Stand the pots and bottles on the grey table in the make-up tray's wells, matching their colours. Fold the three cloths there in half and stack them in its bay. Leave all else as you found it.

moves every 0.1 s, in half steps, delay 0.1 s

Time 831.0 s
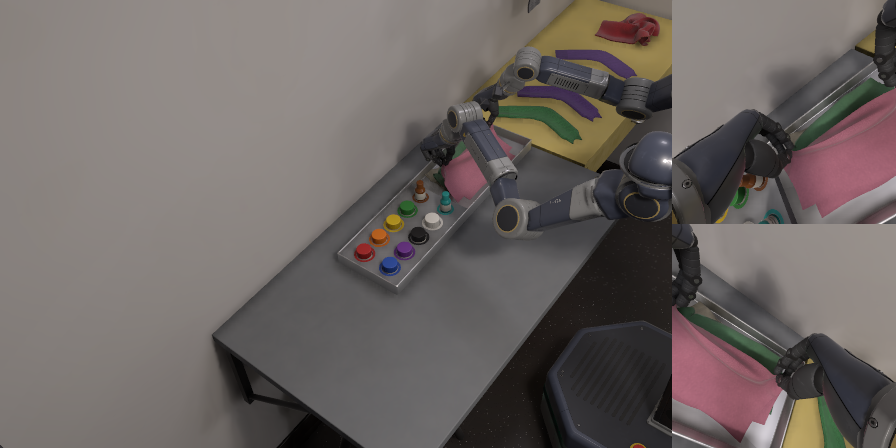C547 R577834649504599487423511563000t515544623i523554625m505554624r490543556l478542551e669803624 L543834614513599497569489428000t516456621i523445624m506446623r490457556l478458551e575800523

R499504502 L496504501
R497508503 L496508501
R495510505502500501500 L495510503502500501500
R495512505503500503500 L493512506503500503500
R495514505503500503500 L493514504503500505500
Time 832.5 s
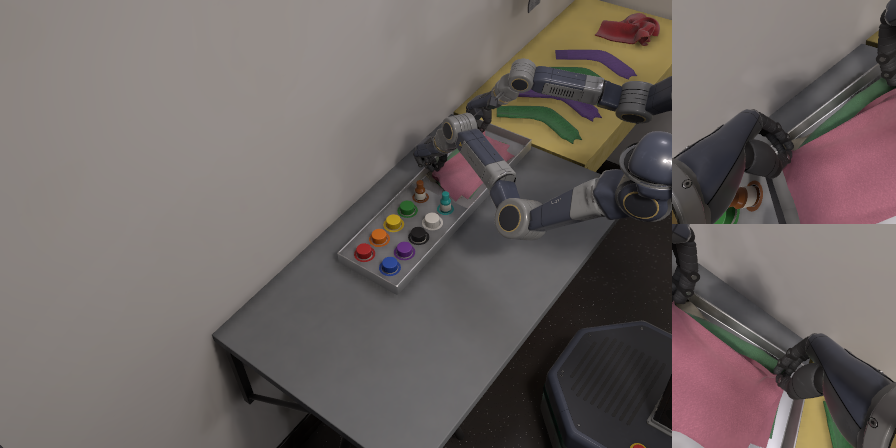C547 R572843653499600491423505563000t515544623i523554625m505554624r490543556l478542551e668805622 L538842617509600501569495428000t516456621i523445624m506446623r490457556l478458551e577801524

hold
Rt502512495i498491497m500495498r500500501l500500501 Lt501490497i499506498m499504499r500500501l500500501
Rt501503498i499498498m501500499r500498503 Lt500498499i499501499m500499500r500501504l500500503
Rt500492501i500505500m501505501r500499505l501498505 Lt499508502i500496501m500494502r500502508l501502507
Rt500489502i500507500m501507502r500498506l501497507 Lt499511503i500494501m501493502r500502505l501502504
Rt500488502i500507500m500507502l501498506 Lt499512503i501494501m500494502l500501503
Rt500493501m500504501r500500502l501499504 Lt500507501r500500502l500500502
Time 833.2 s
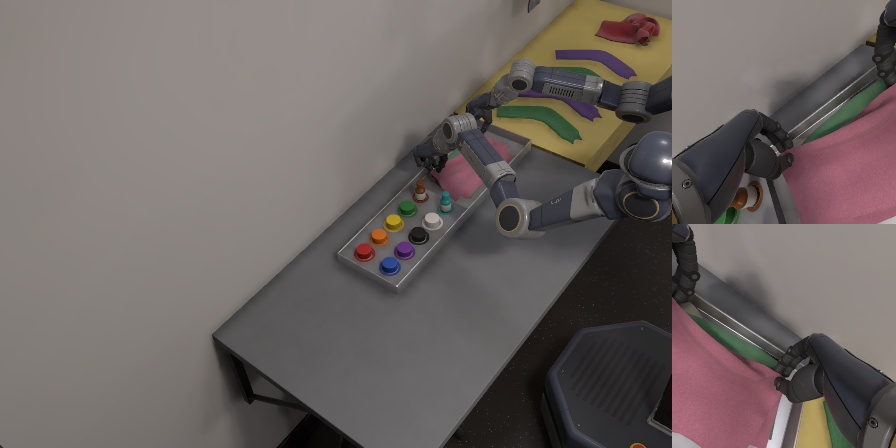C547 R572843653499600491423505563008t515536624i523559625m507559625r490541562l478539557e668805622 L538842617509600501569495428008t515464624i523441625m506440625r490459562l479460556e577801524

Rt500498500i500501500m500501500r500500502 Lt500502500m500499500r500500502l500500502
Rr500500502 Lr500500502
Rr500499503l500500501 Lr500500502l500500501
Rr500500502 Lr500500502
hold
Ll500501501
hold
R503498497 Ll501501501
R503496497 L503496497
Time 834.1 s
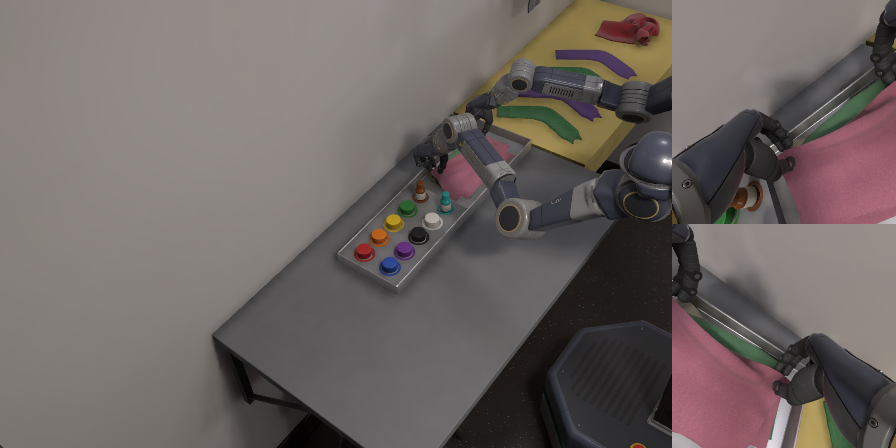C547 R572843653499600491423505563014t515532624i523561625m507562625r490541566l479539560e668805622 L538842617509600501569495428014t515468624i524439625m506438625r490460566l478461559e577801524

R503494497 L503494497
R501492498 L501494498
R501492498 L501492498
R503488497t500498500i500502500m500502500 L503488497t500502500i500498500m500498500
R503484497 L503484497
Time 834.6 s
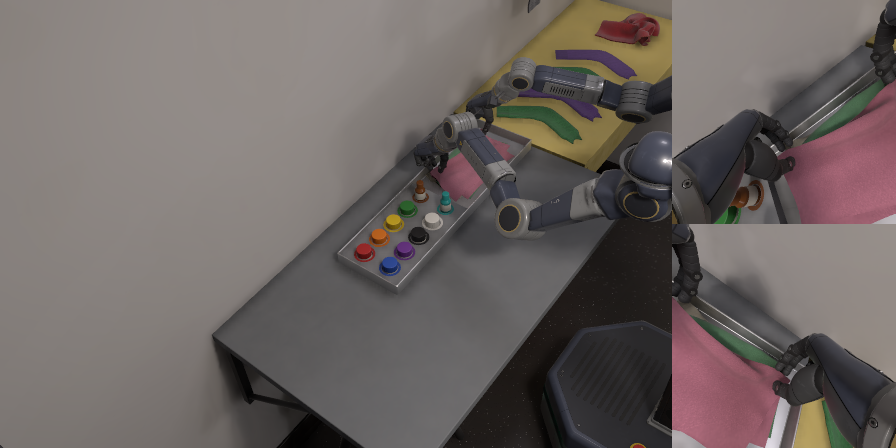C547 R572841653499600491423505563014t515532624i523561625m507562625r490541566l479539560e669805622 L538841617509600501569495428014t515468624i524438625m506438625r490460566l479461560e576801523

R503480497t500496500i500504500m500504500 L503480495t500504500i500497500m500497500
R505478495 L505476495
R509474494t500496500i500504500m500504500 L507472494t500504500i500496500m500496500
R508470492 L508470492
R510470491t500496500i500504500m500504500 L512470489t500504500i500496500m500496500
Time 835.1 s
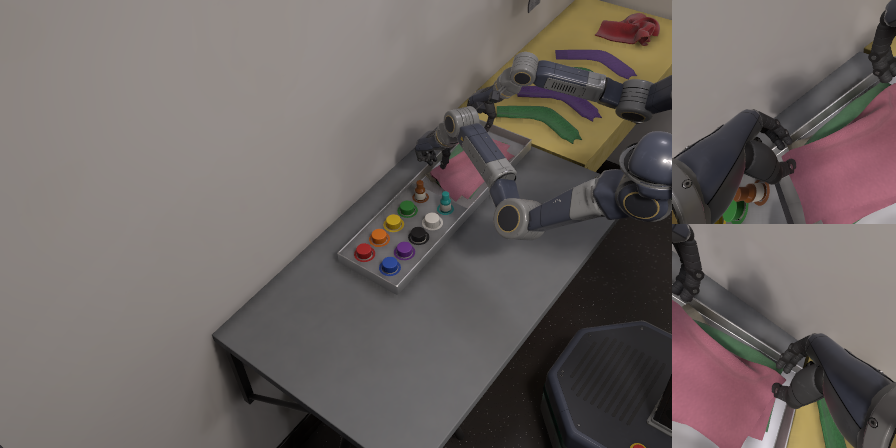C547 R574836652499600491423505563023t515528624i523565625m507566625r490541566l479539560e669804623 L539835617509600501569495428022t515472624i524435625m506435625r490460566l479461560e576800523

R512470491 L512472489
R514472488t500498500 L514474488
R515478486e508496506 L516476488
R515484486 L515482486
R514486488 L514488488
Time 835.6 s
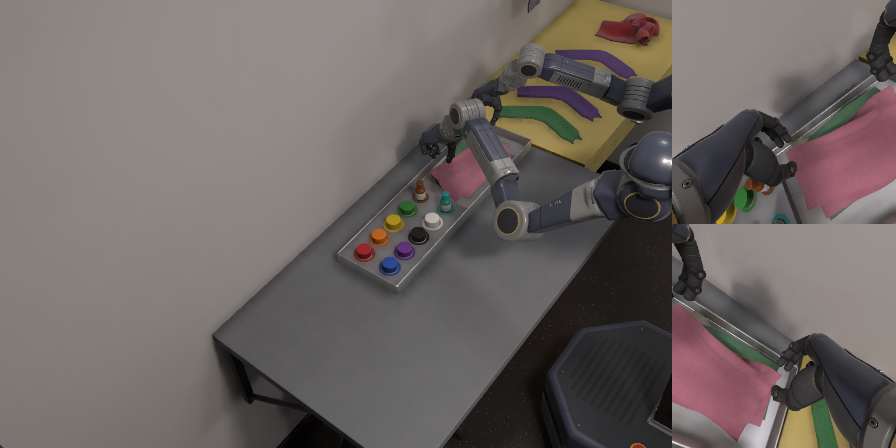C547 R577829650499600491423505564030t515524624i523569625m507570625r490541566l479539560e670804624 L542828614508600502569495428029t515476624i524431625m506431626r490460566l479461560e575800521

R510492491 L508492492
R505496497
L501498498
hold
hold
hold
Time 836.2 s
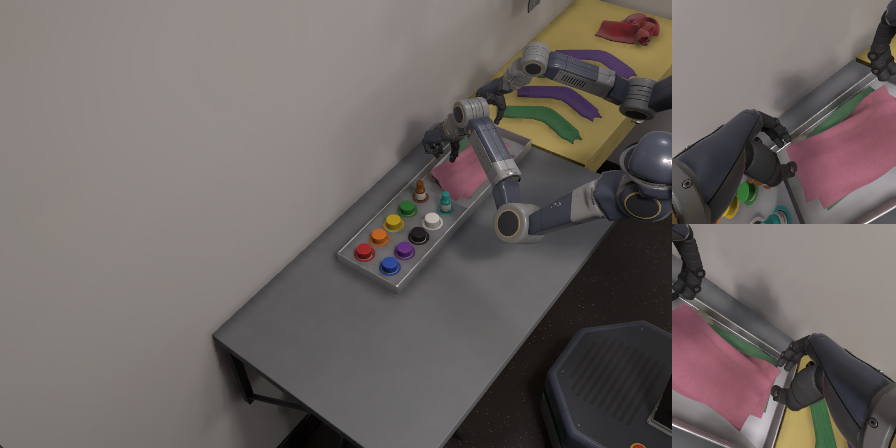C547 R578827648499600491423505563030t515524624i523569625m507570625r490541566l479539560e672804624 L544826612509600501569495428029t515476624i524431625m506431626r490460566l479461560e575801520

hold
R500498498
R499498496
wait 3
R501500498 L503494495
R501500496 L502490491
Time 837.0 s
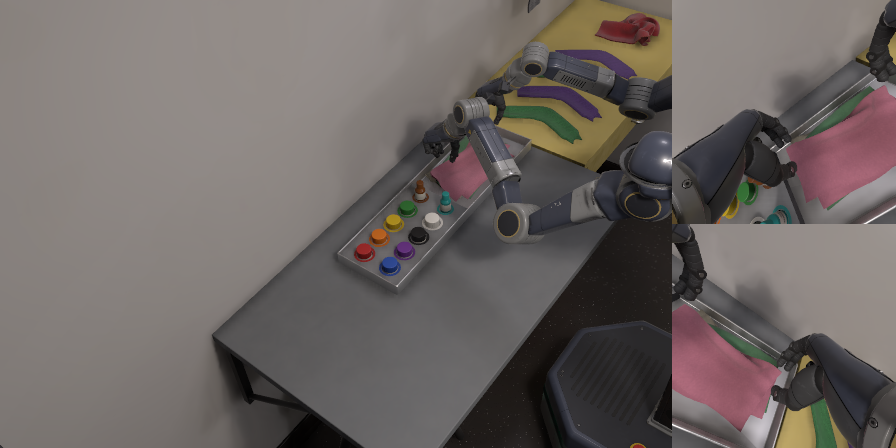C547 R578827648499600491423505563030t515524624i523569625m507570625r490541566l479539560e671804624 L544826612509600501569495428029t515476624i524431625m506431626r490460566l479461560e575801520

R502502493 L501486487
R502502491 L502482483500502502500e491496490
R500502492500500498500 L505478478
R500504490 L509474471
R499506488498500499500 L517474461
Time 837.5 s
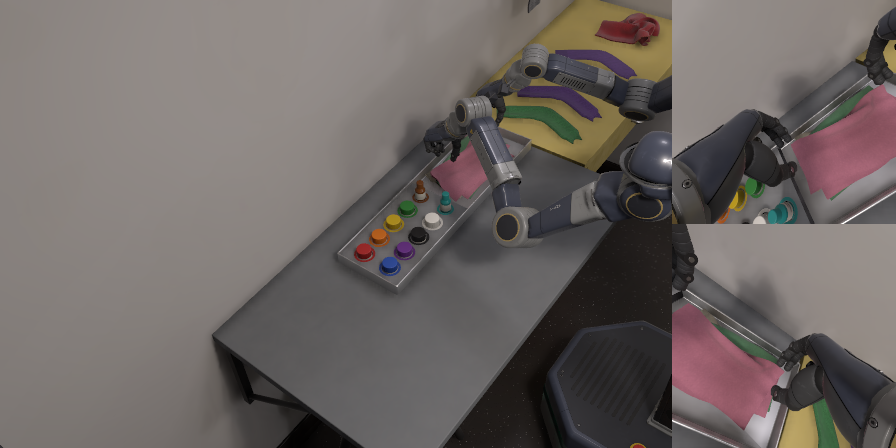C547 R578828646500600491423506563030t515524624i523569625m507570625r490541566l479539560e671804624 L544822608508600502568496427029t515476624i524431625m506431626r490460566l479461560e574801518

R501506485 L525474453500500502500
R500506484500498498500 L533476449
R499508480499498496500 L540480447500502502500
R499510478497498497500 L542484446500502502500
R498512476497498497500 L542488446e513520468
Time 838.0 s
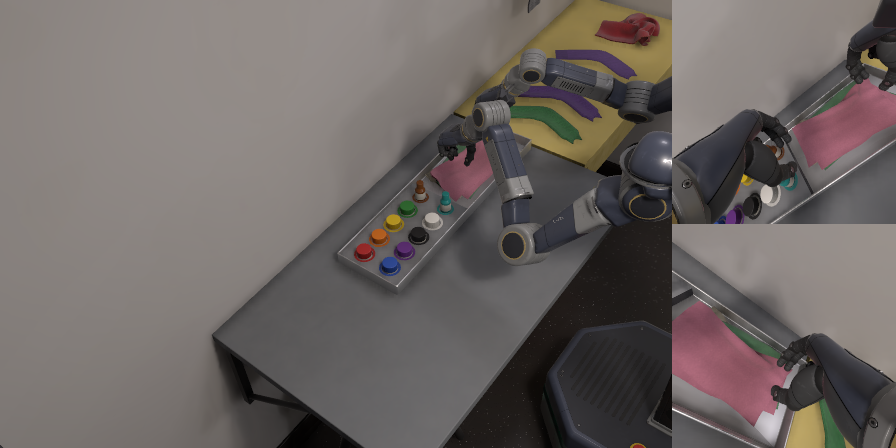C547 R577830642502599489422509562030t515524624i523569625m507570625r490541566l479539560e670805623 L552815595506600503568498427029t515476624i524431625m506431626r490460566l479461560e576806510

R498512476499498496500 L543490450499502502500
R496514476499498496500 L540492455
R496516474497498497500 L536494460
R496520476497498497500 L529494466500500500500
R496526484497498497500 L525496475
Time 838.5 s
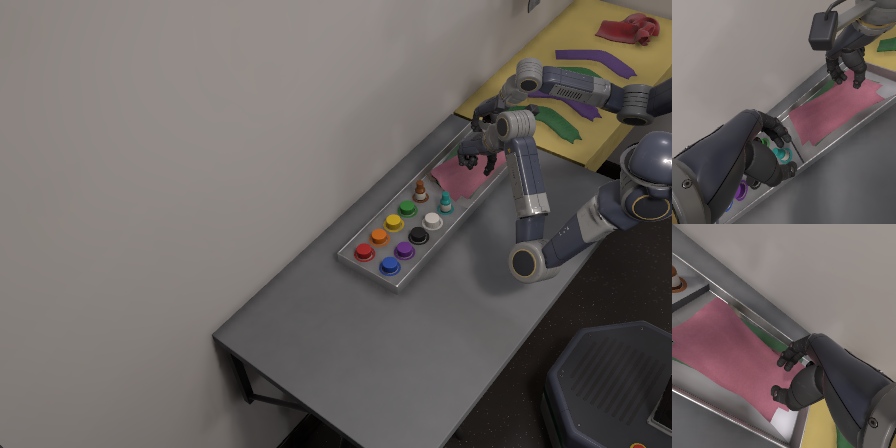C547 R576835635506599487422513561030t515524624i523569625m507570625r490541566l479539560e669806621 L562813582504600503567500426029t515476624i524431625m506431626r490460566l479461560e581812502

R496530491 L520496481
R493530498500500498500 L515496486
R493526504 L510498489
R486516512 L505500495500500502500
R483508516
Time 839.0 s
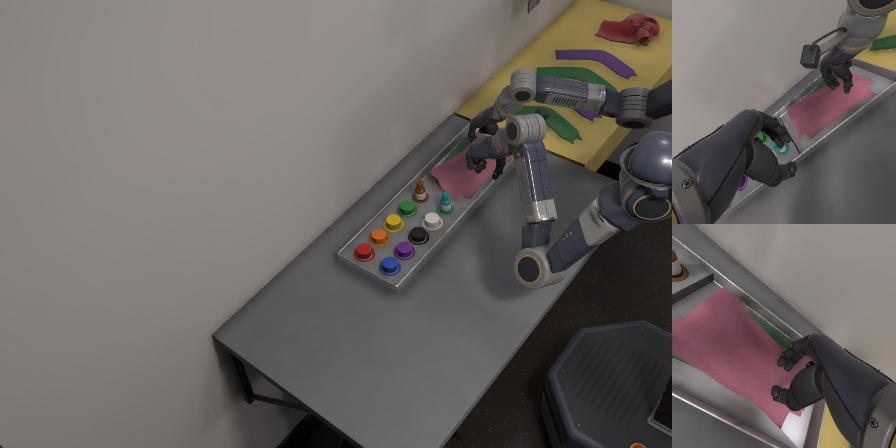C547 R574843635509599486422515560030t515524624i523569625m507570625r490541566l479539560e667807619 L566813578504600503567500426029t515476624i524431625m506431626r490460566l479461560e583814500

R482504517
R483500516
R485498516
R487500515
R489500513
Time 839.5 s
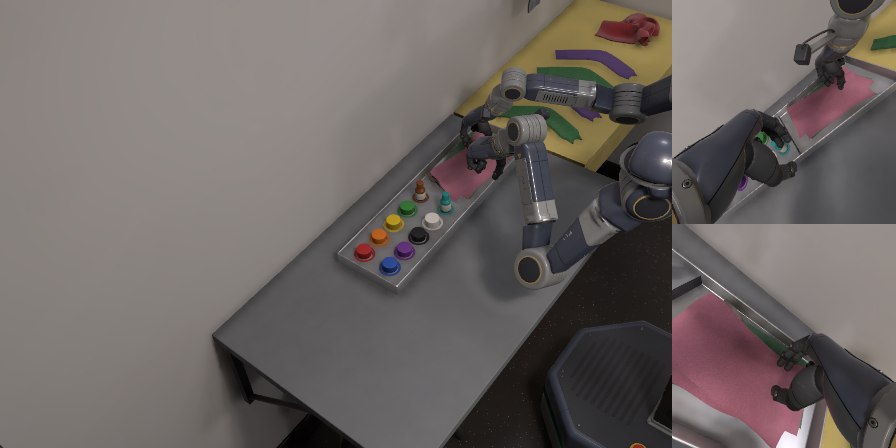C547 R569844639509599486421515560030t515524624i523569625m507570625r490541566l479539560e663803620 L566813578503600503567500426029t515476624i524431625m506431626r490460566l479461560e584815500

R492500510
R494498508
R494498508
R495500505
R497500505
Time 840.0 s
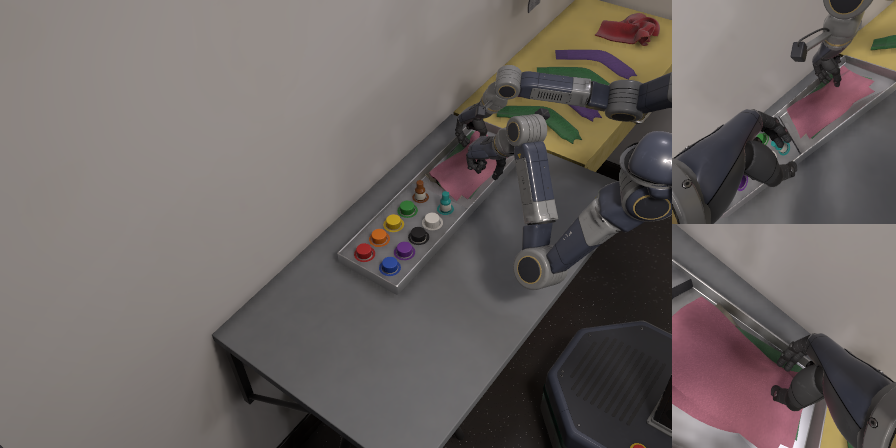C547 R566844642508599486421515560030t515524624i523569625m507570625r490541566l479539560e660801620 L566813578503600503567500426029t515476624i524431625m506431626r490460566l479461560e584815500

R499500504
R499498502
hold
hold
hold
R502494500
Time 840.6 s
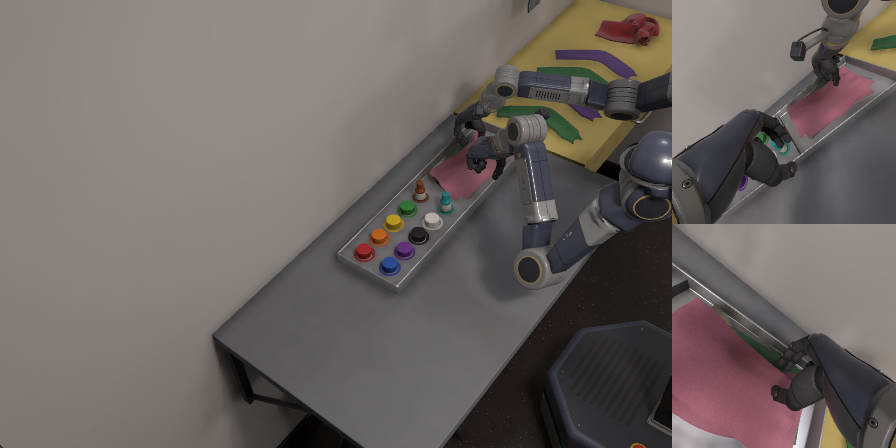C547 R566844643508599486422515560030t515524624i523569625m507570625r490541566l479539560e659800620 L566813578503600503567500426029t515476624i524431625m506431626r490460566l479461560e584815500

R502488500
R502482500
R502480500e498488509
R502474500
R502468500
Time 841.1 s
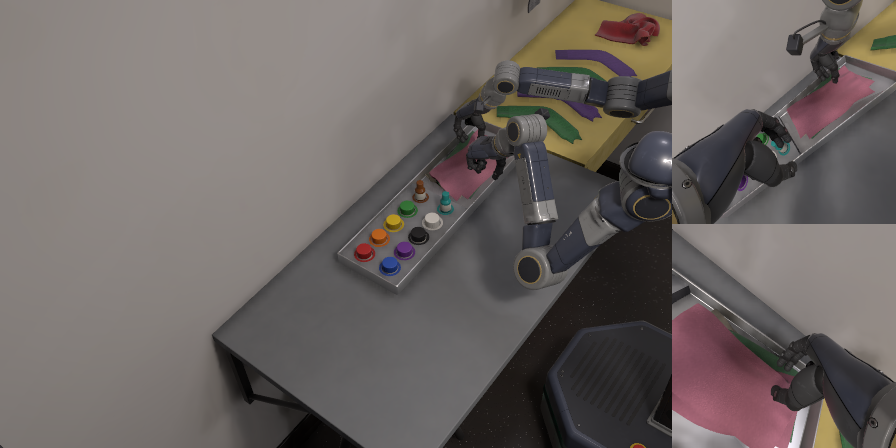C547 R566840643508599486421515560030t515524624i523569625m507570625r490541566l479539560e659799621 L566813578503600503567500426029t515476624i524431625m506431626r490460566l479461560e584815500

R506462499
R513456495t500495500i500504500m500504500 Lt500504500i500496500m500496500
R524452490t500487500i500513500m500512500 Lt500512500i500488500m500488500
R535452485t500479500i500521500m500520500 Lt500520500i500480500m500480500
R547456482502498501500t500479500i500521500m500520500 Lt500521500i500479500m500479500
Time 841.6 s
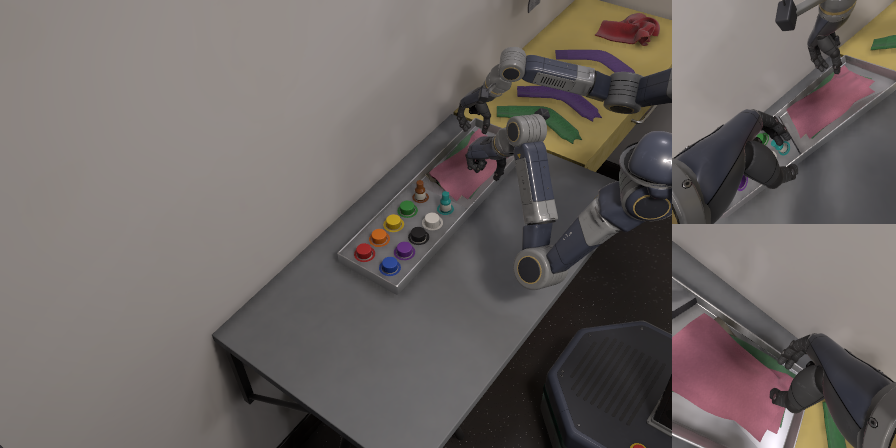C547 R569829642508599486422515560046t515517624i523577625m507577625r490541566l479539560e660797624 L566813578503600503567500426044t515482625i524424626m507423626r490460566l479461560e584815500

R554460478503498505500i500513500
R562464474503496505500e545524505
R565468472503496505500e546524503
R565474472503496505500
R566478474505496503500 L501498498
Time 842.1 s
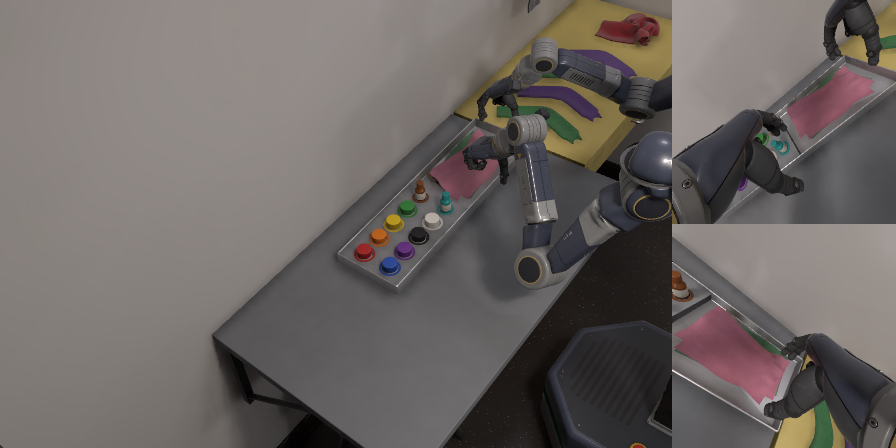C547 R585819636503599490419508559080t515499624i523594626m507594625r490541566l479539560e671804625 L566813578503600503567500426079t514501624i524406625m507406626r490460566l479461560e584815500

R562482474505498503500
R558484475503498503500
R552486477503498503500
R545488481502498501500
R537492485500498502500
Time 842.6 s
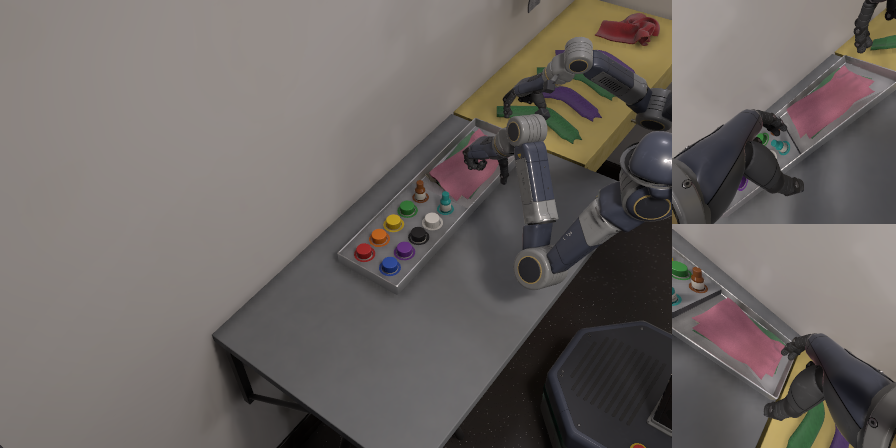C547 R600814630499600495418502557080t515499624i523594626m507594625r490541566l479539560e682811621 L566813578503600503567500426079t514501624i524406625m507406626r490460566l479461560e584815500

R532494486500498502500
R526494487502498501500e518504498
R520494491e513502501
R515496494
R513496495
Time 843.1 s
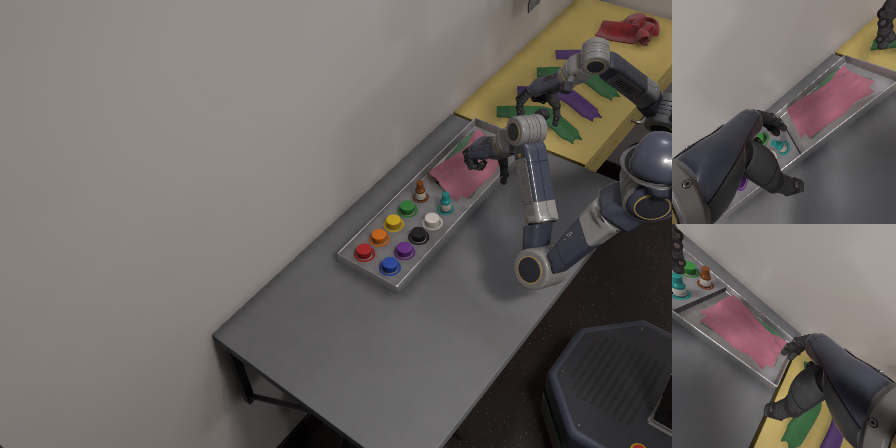C547 R607813627497600496417500556080t515499624i523594626m507594625r490541566l479539560e688814619 L566813578503600503567500426079t514501624i524406625m507406626r490460566l479461560e584815500

hold
hold
hold
hold
hold
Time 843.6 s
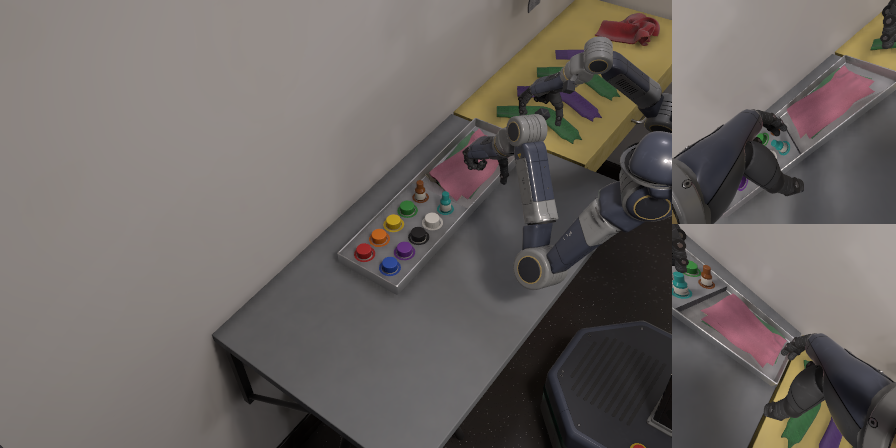C547 R608813626497600496417500556080t515499624i523594626m507594625r490541566l479539560e688814618 L566813578503600503567500426079t514501624i524406625m507406626r490460566l479461560e583815500

R501500498
hold
hold
hold
hold
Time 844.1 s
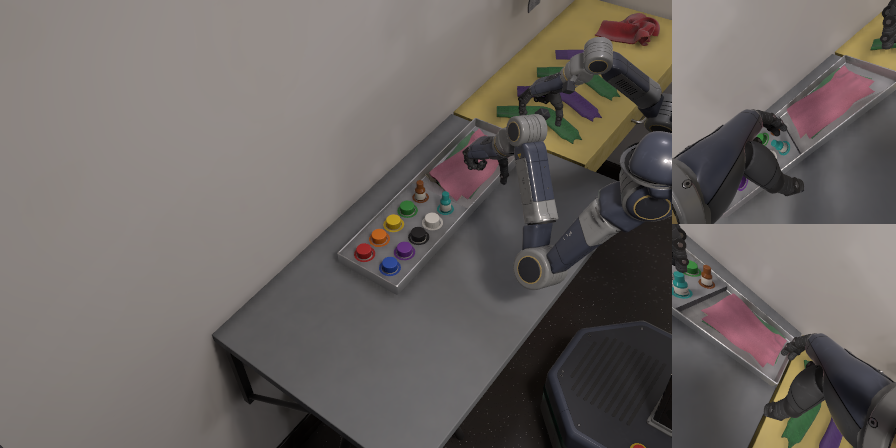C547 R608813626497600496417500556080t515499624i523594626m507594625r490541566l479539560e688815618 L566813578503600503567500426079t514501624i524406625m507406626r490460566l479461560e583815500

done
